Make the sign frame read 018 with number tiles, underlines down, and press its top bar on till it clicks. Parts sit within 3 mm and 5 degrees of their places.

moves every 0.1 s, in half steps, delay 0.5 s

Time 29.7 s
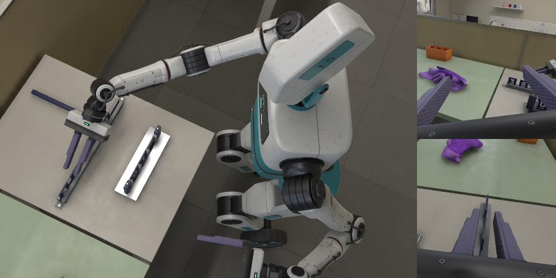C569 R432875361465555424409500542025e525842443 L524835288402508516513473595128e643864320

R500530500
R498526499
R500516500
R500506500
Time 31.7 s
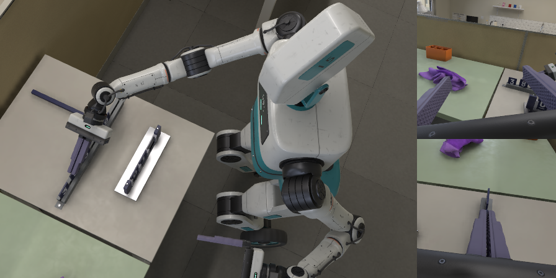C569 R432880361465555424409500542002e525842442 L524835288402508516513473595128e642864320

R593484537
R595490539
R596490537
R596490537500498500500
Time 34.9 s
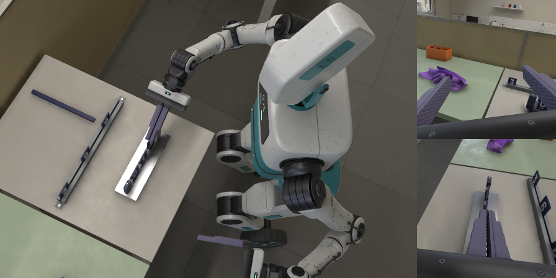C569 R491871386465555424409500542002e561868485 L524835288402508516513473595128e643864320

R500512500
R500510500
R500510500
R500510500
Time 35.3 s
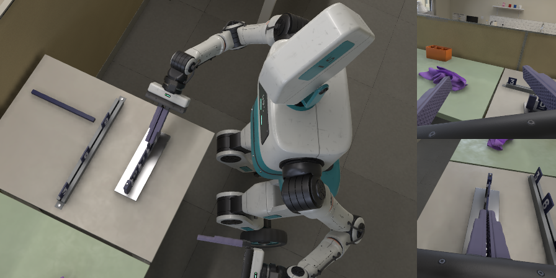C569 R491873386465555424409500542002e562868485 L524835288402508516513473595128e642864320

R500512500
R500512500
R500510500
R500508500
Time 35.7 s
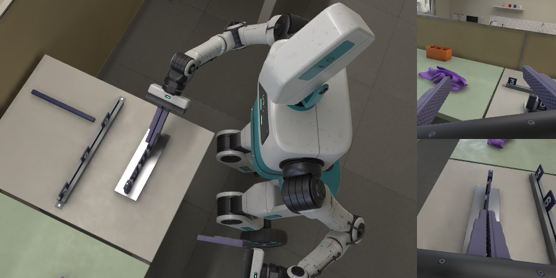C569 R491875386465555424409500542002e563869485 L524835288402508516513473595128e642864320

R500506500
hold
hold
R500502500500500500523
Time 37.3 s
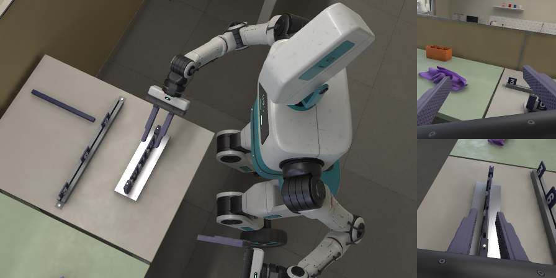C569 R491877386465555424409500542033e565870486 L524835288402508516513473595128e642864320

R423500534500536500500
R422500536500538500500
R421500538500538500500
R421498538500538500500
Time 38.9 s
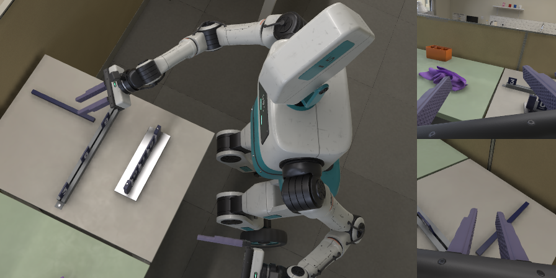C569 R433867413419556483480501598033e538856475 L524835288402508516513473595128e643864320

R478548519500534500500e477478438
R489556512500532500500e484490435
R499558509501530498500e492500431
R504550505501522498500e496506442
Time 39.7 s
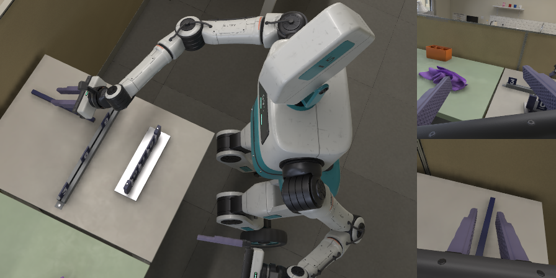C569 R414880425422557527532500595033e520831461 L524835288402508516513473595128e642864320

hold
hold
R500514500e499498497
R500526500e498496492
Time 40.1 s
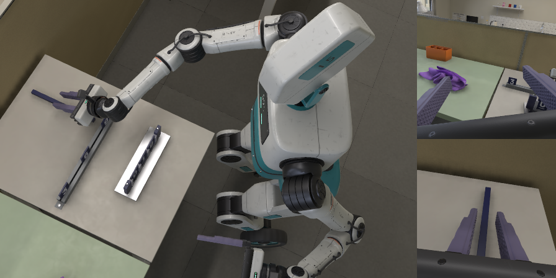C569 R414887426425557534542500591033e520832451 L524835288402508516513473595128e642864320

R501530498498500499500e500496490
R501528498e500498490
R500518500e502500494
hold
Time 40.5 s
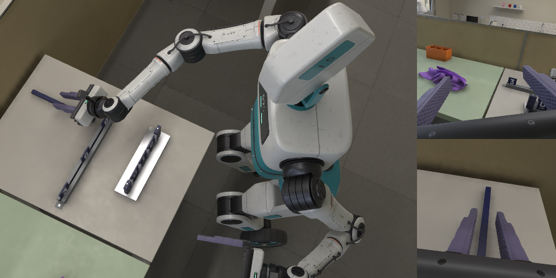C569 R415888425425557534541500591033e520832451 L524835288402508516513473595128e642864320

hold
R500502500500500500466
hold
hold
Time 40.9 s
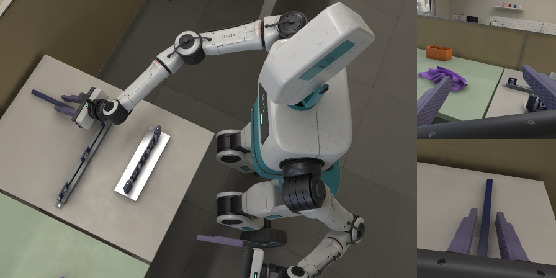C569 R415894425426558534542500591033e520832449 L524835288402508516513473595128e642864320

hold
hold
hold
hold
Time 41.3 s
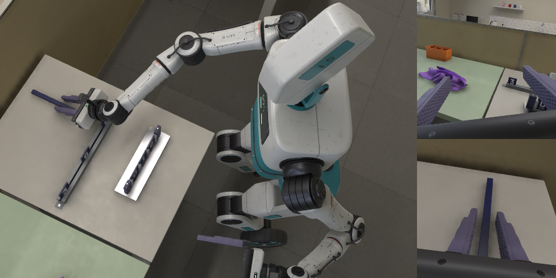C569 R415894425426558534541500591033e520832448 L524835288402508516513473595128e642864320

hold
R500480500e495480511
R503458499e486462520
R508432496500500500500e483440527
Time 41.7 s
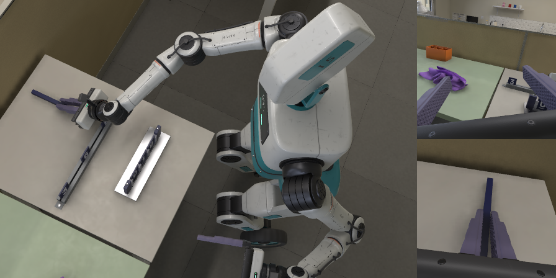C569 R415894425426558534541500591013e520832448 L524835288402508516513473595128e642864320

R515422489500498500500e484426530
R524436480500486500500e490436546
R531460473501472498500
R540478467501466498500
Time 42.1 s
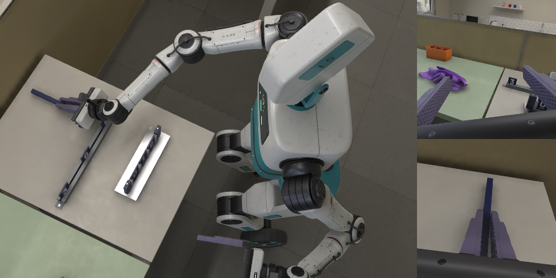C569 R415891425425557534541500591013e519831449 L524835288402508516513473595128e642864320

R547486460498464499500
R552490456500462500500
R552490456500462500500
R552492456500464500500
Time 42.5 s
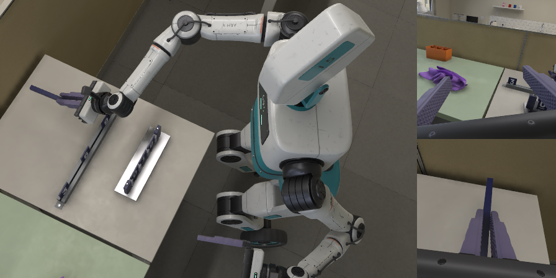C569 R419877422423557528534500594013e516817457 L524835288402508516513473595128e642864320

R553492454500464500500
R553492454500462500500e512482535
R555492455501462498500e514482536
R557492456499464497500e515494535
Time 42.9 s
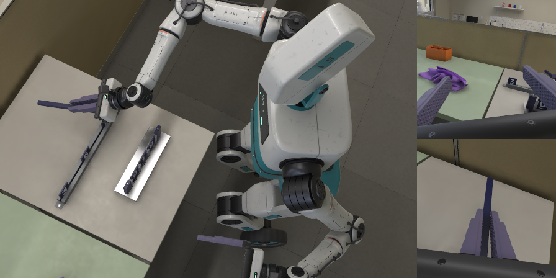C569 R429874414418557506507500600013e518813471 L524835288402508516513473595128e642864319

R557492456498464499500
R557492456500464500500
R557492456500462500500
R558492458500462500500
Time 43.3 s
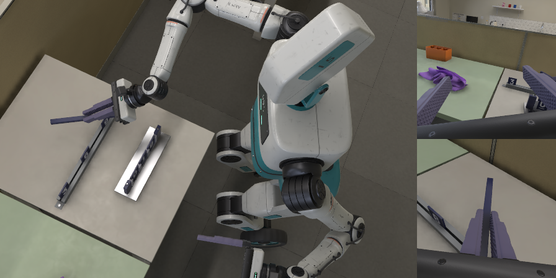C569 R441872404419557483480500598013e521810480 L524835288402508516513473595128e642864320

R557492459500464500500e508480517
R558492458500464500500e506474509
R560492459500464500500
R562492460501464498500e504484505
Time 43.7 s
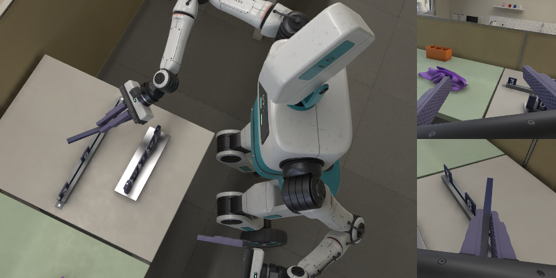C569 R454871394427558462454500589013e524808487 L524835288402508516513473595128e642864320

R560490459501462498500e502480501
R559492460498464499500e499472494
R557496464498466499500e496466488
R544506472500474500500e495484489
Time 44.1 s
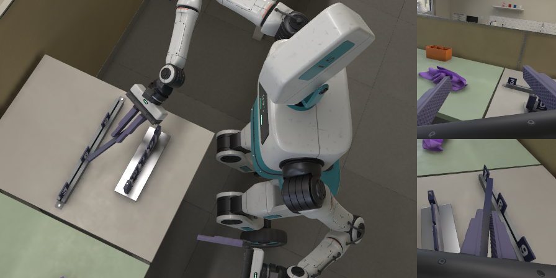C569 R467869385440557444431499573013e526805491 L524835288402508516513473595128e642864320

R527518482500484500500e494506491
R513522492500492500500e497518498
R504516498e498516499
R499510502e500512500
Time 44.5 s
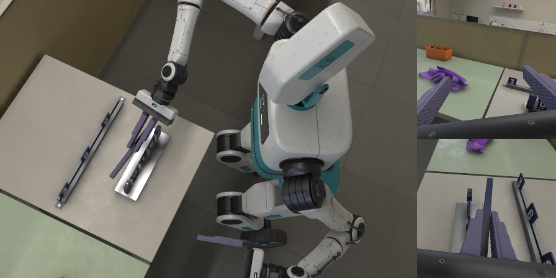C569 R480867377458557430414500551013e526800491 L524835288402508516513473595128e642864320

Re500502500
hold
hold
hold
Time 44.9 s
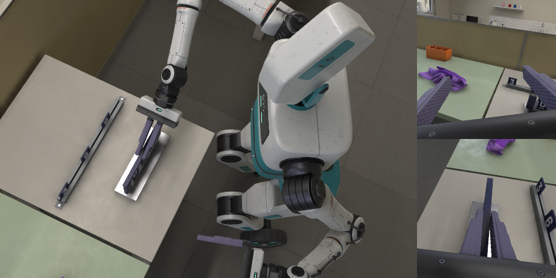C569 R485871373466558426409500542013e525800489 L524835288402508516513473595128e642864320

R501502498
R501506498
R500508500
R500510500
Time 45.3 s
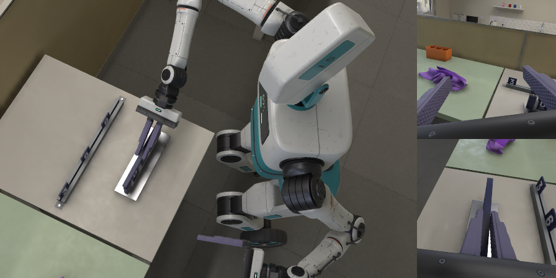C569 R485871373466558426409500542013e525801490 L524835288402508516513473595128e643864320

R500508500
R500508500
R498510499
R500510500
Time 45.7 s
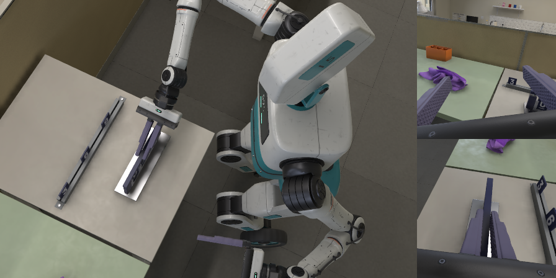C569 R485872373466558426409500542013e525802489 L524835288402508516513473595128e642864320

R500512500500500500500
R500516500
R500520500
R500524500e500522500
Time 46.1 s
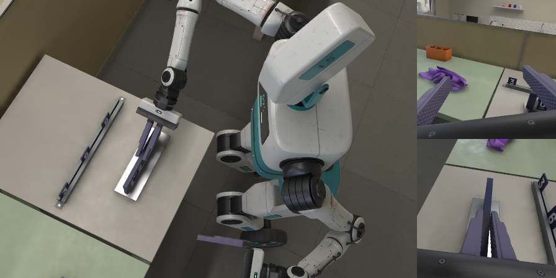C569 R485874373466558426409500542013e525804490 L524835288402508516513473595128e642864320

R500528500e502530501
R500532500e499528497
R500534500e499526497
R498502499500500500500e500500500
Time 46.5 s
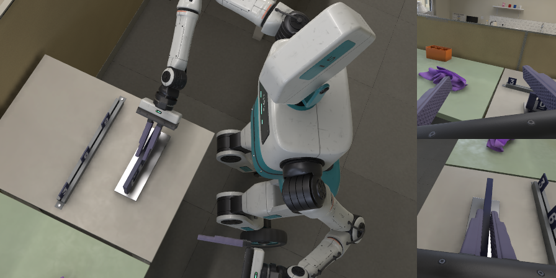C569 R485874373466557425409500542013e525805490 L524835288402508516513473595128e642864320

R498502499502500497500e494482491
Re494484491
hold
hold
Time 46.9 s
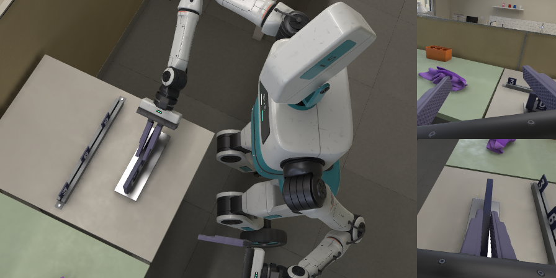C569 R485874373465556425409499542013e526808491 L524835289402507516513473595128e642864320

hold
R498498499504502498500
R498494499
hold
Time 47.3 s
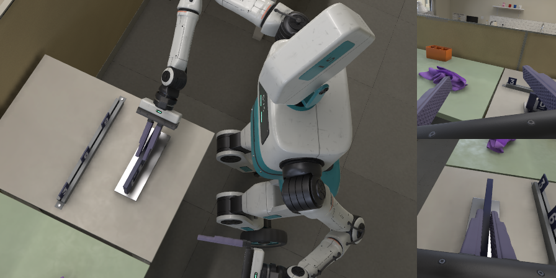C569 R485874373466556425409500542013e526807491 L524835288402508516513473595128e643864319

hold
R500500500500500500500
hold
hold
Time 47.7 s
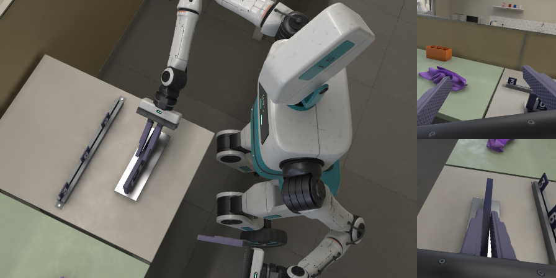C569 R485875373466557425409500542013e526806491 L524835288402508516513473595128e643864319

hold
hold
hold
hold
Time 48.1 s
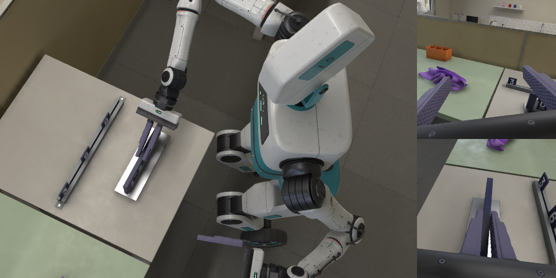C569 R485875373466558426409500542013e526805490 L524835288402508516513473595128e643864319

hold
R500500500500500500521
hold
hold
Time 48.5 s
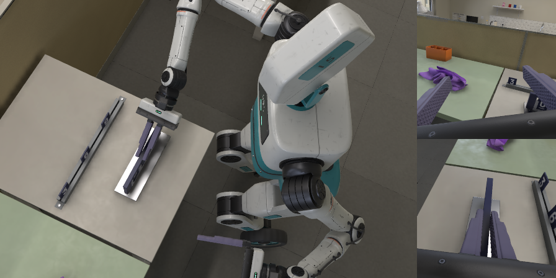C569 R485875373466558426409500542013e526805490 L524835288402508516513473595128e643864320

hold
hold
hold
R500500500500500500506
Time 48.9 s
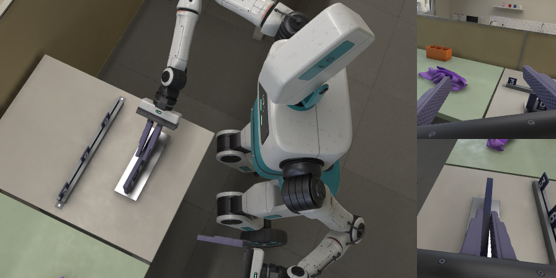C569 R485875373466558426409500542013e526805490 L524835288402508516513473595128e642864320

R500486500
R500466500500500500520
R512444511
R531430526
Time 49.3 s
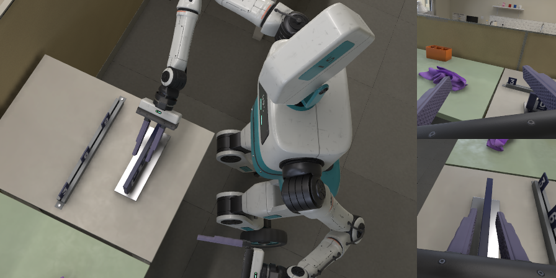C569 R485874373466557426409500542034e526805490 L524835288402508516513473595128e642864320

R545428541e541428543
R554436549e550434547
R551450542
R537466531
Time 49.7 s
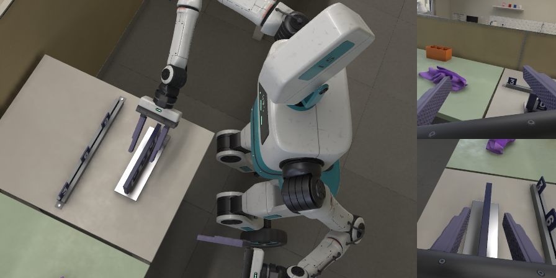C569 R485869374466557426409500542060e526802490 L524835288402508516513473595128e642864320

R522484518
hold
R502500501
hold
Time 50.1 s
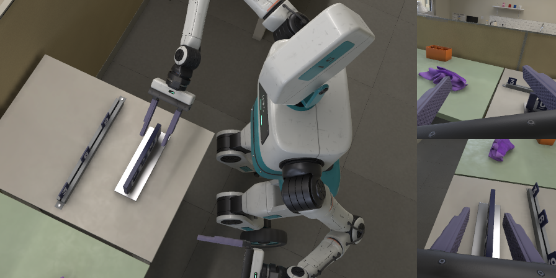C569 R495855383465557426409500542060e534789499 L524835288402508516513473595128e642864320

hold
hold
hold
hold
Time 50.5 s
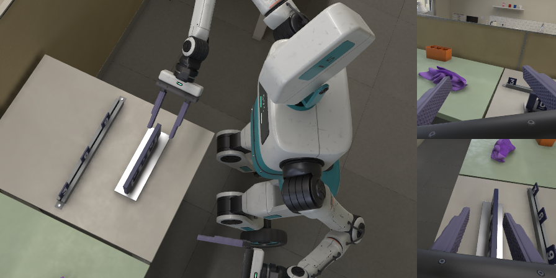C569 R499851386466557426409500542060e540785504 L524835288402508516513473595128e642864320

hold
hold
hold
hold
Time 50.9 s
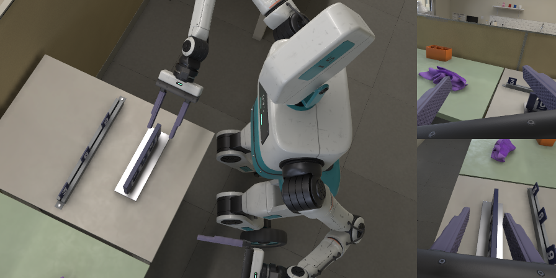C569 R499851386466557426409500542060e540785504 L524835288402508516513473595128e642864320

hold
hold
hold
hold
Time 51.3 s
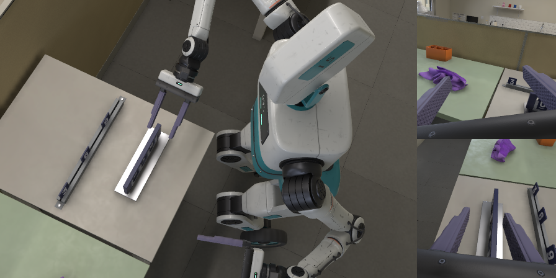C569 R499851386466558426409500542060e540785504 L524835288402508516513473595128e642864320

hold
hold
hold
hold
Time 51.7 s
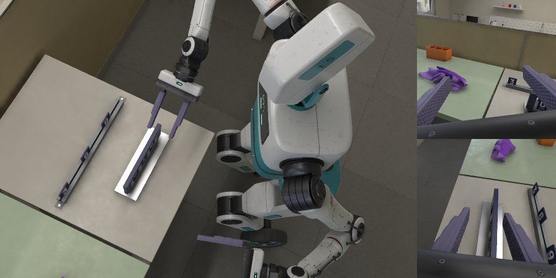C569 R499851386466558426409500542060e540785504 L524835288402508516513473595128e642864320

hold
hold
hold
hold
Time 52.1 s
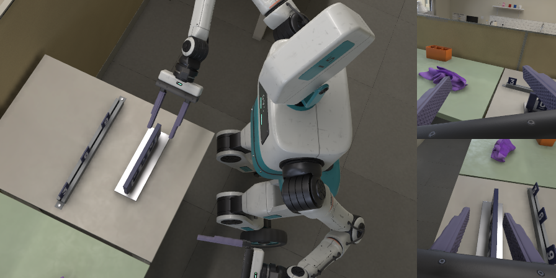C569 R499851386466558426409500542060e540785504 L524835288402508516513473595128e642864320

done
